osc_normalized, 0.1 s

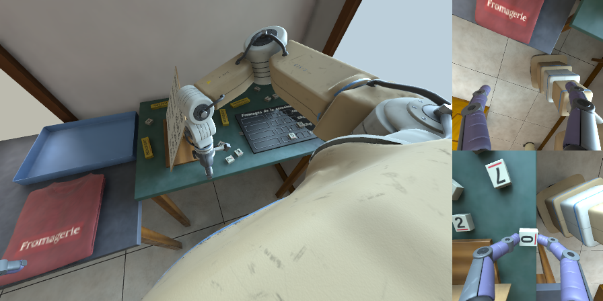R 342 -182 901, -1 0 -100, -88 47 0, 25, tips 0 -20 145, 0 22 146. L 287 293 1126, 0 0 -100, 0 -100 0, 126, tips 0 75 146, 0 -74 147. Base. Head -40 54. Camera 74 -46 1430, 45 -38 -81, -64 -77 0

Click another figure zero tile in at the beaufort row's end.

[-0.021, -0.098, 0.058, 0.000, -0.001, 0.026, 0.84, 0.000, 0.000, 0.000, 0.000, 0.000, 0.000, 0.000, 0.000, 0.000, 0.000, 0.000, 0.000, -1.00, 0.000, 0.000, 0.000, 0.000, 0.000, 0.000, 0.000, 0.000, 0.000, 0.000, 0.000]
